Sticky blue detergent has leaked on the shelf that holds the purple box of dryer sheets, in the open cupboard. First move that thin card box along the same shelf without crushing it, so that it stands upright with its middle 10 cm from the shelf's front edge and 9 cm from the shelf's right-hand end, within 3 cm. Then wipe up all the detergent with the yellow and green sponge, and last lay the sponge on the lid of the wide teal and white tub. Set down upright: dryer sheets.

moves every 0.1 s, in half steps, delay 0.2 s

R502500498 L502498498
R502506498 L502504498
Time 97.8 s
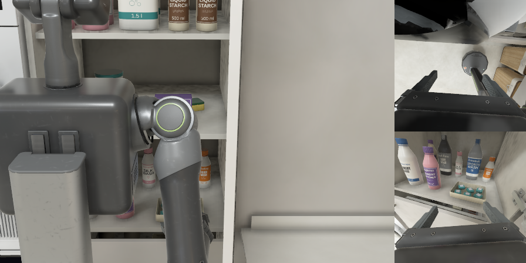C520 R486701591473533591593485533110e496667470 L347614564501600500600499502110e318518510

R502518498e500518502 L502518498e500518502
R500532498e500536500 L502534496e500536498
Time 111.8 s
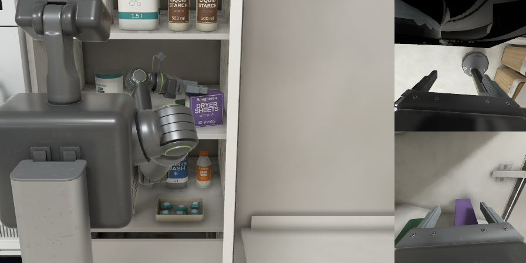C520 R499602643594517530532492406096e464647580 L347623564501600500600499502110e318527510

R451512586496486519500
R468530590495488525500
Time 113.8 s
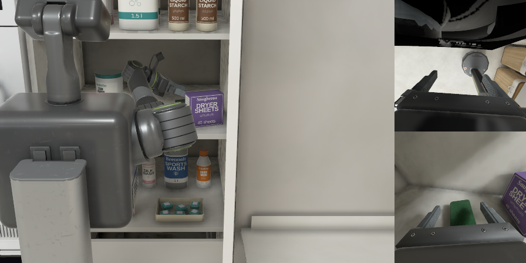C520 R490621679586542530533500405096e466617595 L347623564501600500600499502110e318527509

R528524503
R535536506
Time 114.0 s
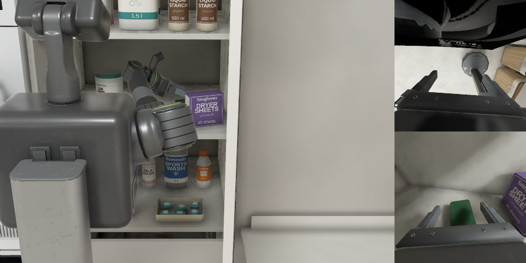C520 R491622679586542530533500405096e466618595 L347623564501600500600499502110e318527509

R533542506
R522538502
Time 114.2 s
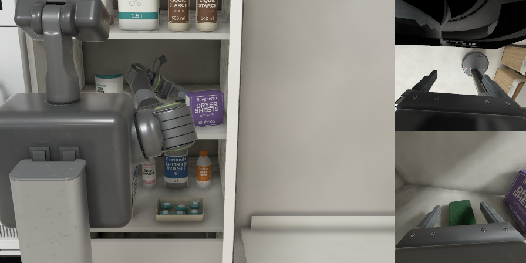C520 R494626681586542529532500405096e468619595 L347623564501600500600499502110e318527509

R512526497
R504514496
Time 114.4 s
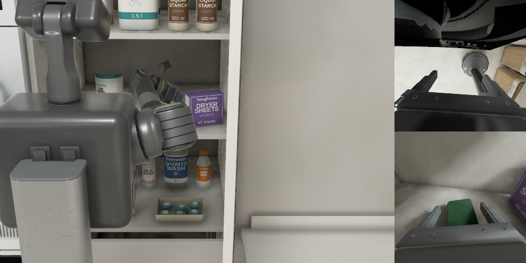C520 R497630682586542529532500405096e470620595 L347623564501600500600499502110e318527509

hold
hold
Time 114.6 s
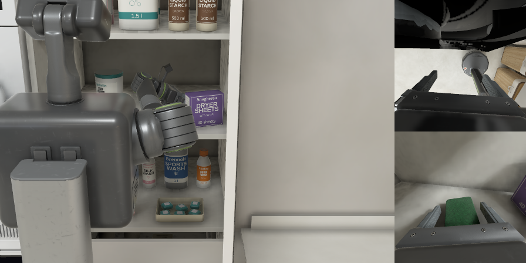C520 R497632682586542530532500405096e470621595 L347623564501600500600499502110e317527509

hold
hold
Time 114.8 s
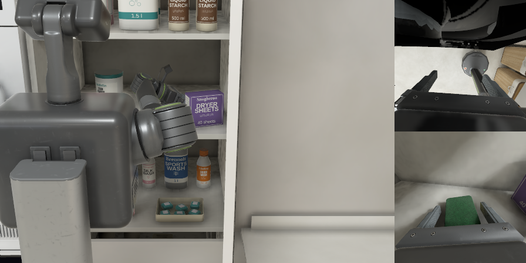C520 R497632682586542530533500405096e470621595 L346623564501600500600499502110e317527509

hold
R505498493
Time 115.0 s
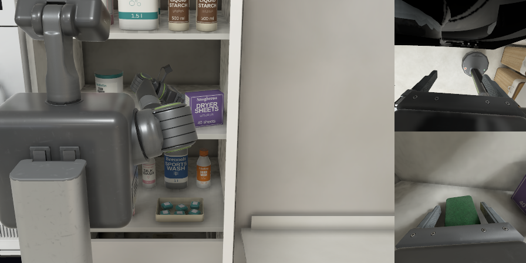C520 R497632682586542530533500405096e470621595 L347623564501600500600499502110e318527509

hold
hold
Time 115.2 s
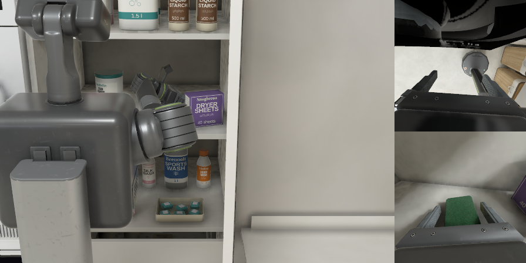C520 R497632682586542530533500405096e470621595 L347623564501600500600499502110e318527509

R504498496
hold
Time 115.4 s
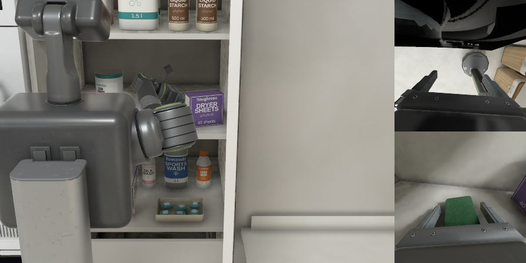C520 R497632682586542530533500405096e470621595 L347623564501600500600499502110e318527509

hold
hold
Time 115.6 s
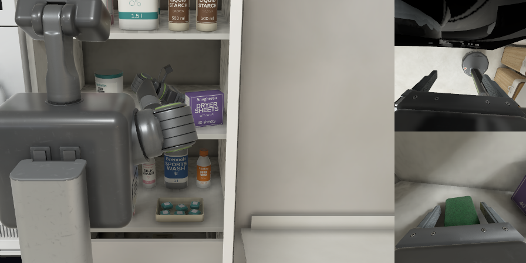C520 R497632682586542530532500405096e470621595 L347623564501600500600499502110e318527509

hold
hold
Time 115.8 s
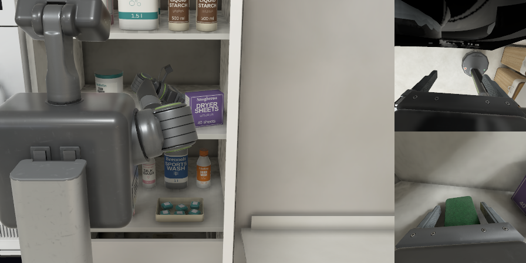C520 R497632682586542530532500405096e470621595 L347623564501600500600499502110e318527509

R503498494500500500460
R503498494500500500460
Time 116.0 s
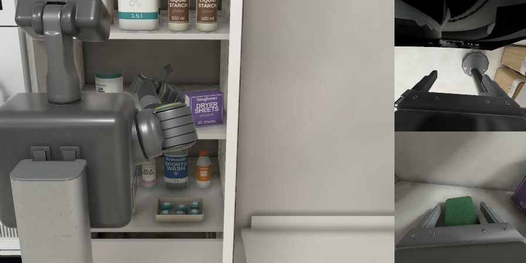C520 R497632682586542530532500405096e470621595 L347623564501600500600499502110e318527509

R504498496500500500460
hold
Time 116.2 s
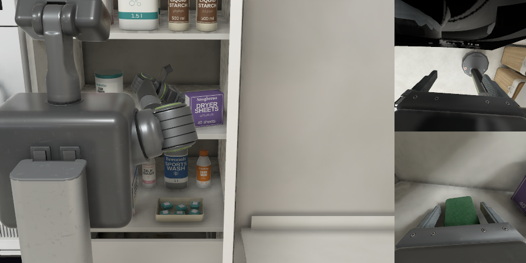C520 R498632682586542530532500405096e470621595 L347623564501600500600499502110e318527509

hold
R503500494500500502465
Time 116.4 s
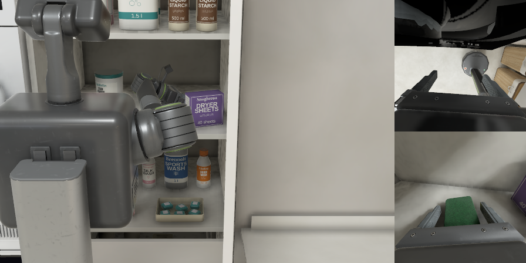C520 R498632682586542529532500405081e470621595 L347623564501600500600499502110e318527509

hold
hold
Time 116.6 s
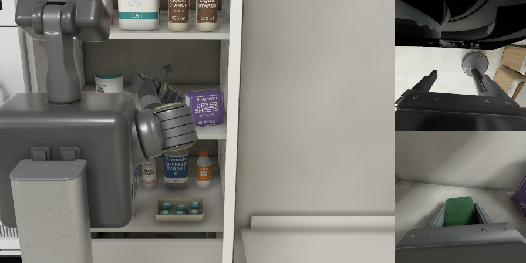C520 R497632682586542530532500405058e470621595 L347623564501600500600499502110e318527509

hold
hold
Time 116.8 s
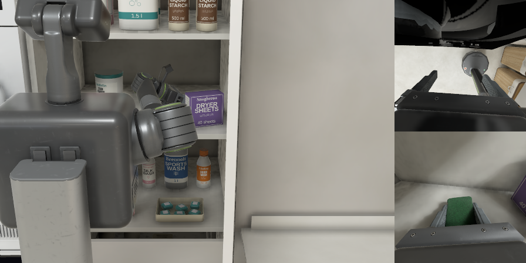C520 R498632682586542530532500405055e470621595 L347623564501600500600499502110e318527509

hold
R504500496
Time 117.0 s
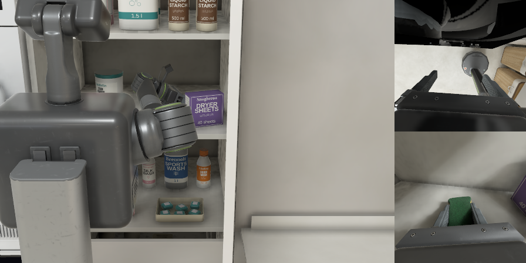C520 R498632681586542530532500405048e470621595 L347623564501600500600499502110e318527509

hold
hold
